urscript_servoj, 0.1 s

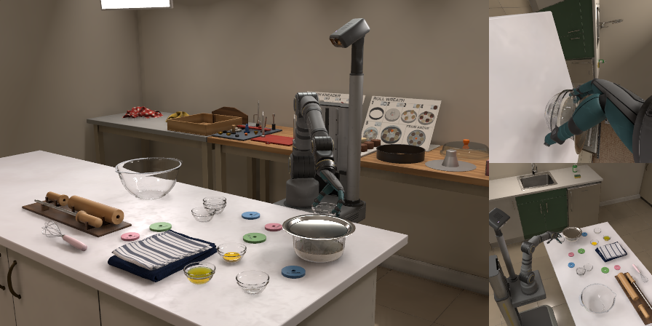R joints -41 11 3 103 -1 17 -50, 451 348 83, 57 -9 -81, 16 99 0, 77, tips 16 -10 103, 20 83 106, 3 77 106. Torso joints 467. Base. Camera 1813 1171 614, -74 -62 -24, -64 77 -2
servoj([-0.7083, 0.1842, 0.0449, 1.8033, -0.0088, 0.2921, -0.8699])
rq_move(10)
set_thumb([0.016, -0.010, 0.103])
set_index([0.020, 0.083, 0.106])
set_middle([0.003, 0.077, 0.106])
set_torso([0.467])
set_base([0.000, 0.000, 0.0000])

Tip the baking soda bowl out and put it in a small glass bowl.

servoj([-0.7645, 0.1214, -0.0317, 1.8250, -0.1267, 0.3371, -0.7106])
rq_move(57)
set_thumb([0.015, 0.006, 0.106])
set_index([0.020, 0.077, 0.107])
set_middle([0.003, 0.072, 0.106])
